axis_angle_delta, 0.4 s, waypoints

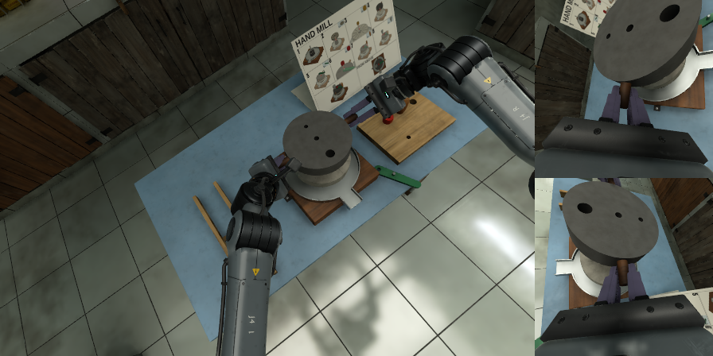R 697 -338 256, 36 68 -64, 90 -7 43, 18. L 717 -111 254, 46 -61 -65, -78 6 -62, 18. Base. Camera 419 20 867, 42 -11 -90, -58 -79 -18

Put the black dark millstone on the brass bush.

right position: 0.6 -2.1 -1.9; rotation: -0.77 -0.35 -0.54 0.6; gripper: 0.0
left position: 0.7 -2.0 -1.8; rotation: -0.32 -0.61 -0.73 0.8; gripper: 0.0
base: 0.0 0.0 0.0
